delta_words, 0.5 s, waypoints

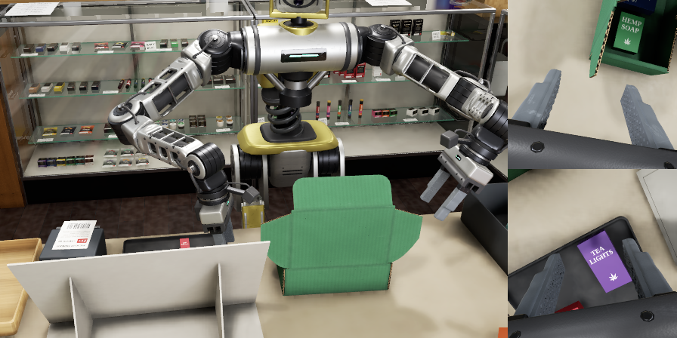R -57 725 1004, 18 98 -2, -13 0 -99, 58. L 367 600 975, -50 87 -6, -12 0 99, 60. Base. Camera 818, 0 47 88, 100 0 0

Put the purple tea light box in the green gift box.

R left 60 down 19 near 10 ccw 17 L right 0 B500500500
